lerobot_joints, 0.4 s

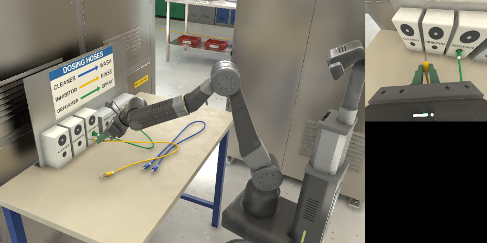R joints -35 33 79 -12 22 15, 660 325 928, 64 36 -68, 49 -87 0, 15. Torso joints 283. Base. Camera -345 1119 1693, 52 -71 -48, -79 -61 3
{"j1.pos": -35.2, "j2.pos": 33.3, "j3.pos": 78.7, "j4.pos": -11.9, "j5.pos": 21.7, "j6.pos": 15.2, "grip.pos": 13, "t1.pos": 282.9, "forward.pos": 0.0, "left.pos": 0.0, "turn_left.pos": 0.0}

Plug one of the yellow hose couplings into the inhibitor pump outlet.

{"j1.pos": -36.2, "j2.pos": 40.2, "j3.pos": 78.2, "j4.pos": -41.7, "j5.pos": 23.5, "j6.pos": 54.8, "grip.pos": 0, "t1.pos": 283.0, "forward.pos": -0.2, "left.pos": 0.0, "turn_left.pos": 0.0}
